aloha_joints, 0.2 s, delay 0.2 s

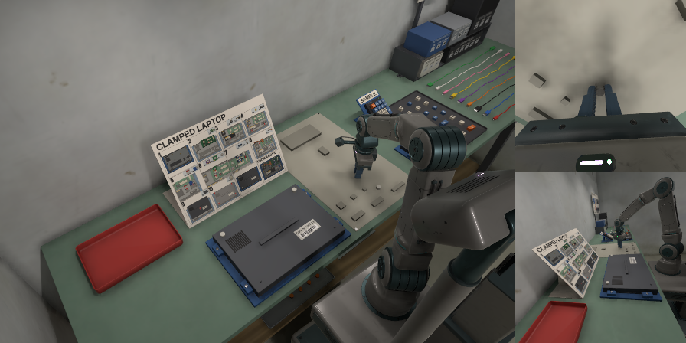R joints 40 10 14 118 -3 53 -78, 416 -187 18, 0 0 -100, 80 -60 0, 14. Torso joints 327. Base. Camera -131 597 986, 58 -37 -73, -56 -83 -2
[0.699, 0.169, 0.240, 2.052, -0.052, 0.924, -1.361, 0.13, 0.327, 0.000, 0.000, 0.000]

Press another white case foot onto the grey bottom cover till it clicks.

[0.687, 0.058, 0.244, 2.013, -0.019, 1.070, -1.364, 0.00, 0.327, 0.000, 0.000, 0.000]
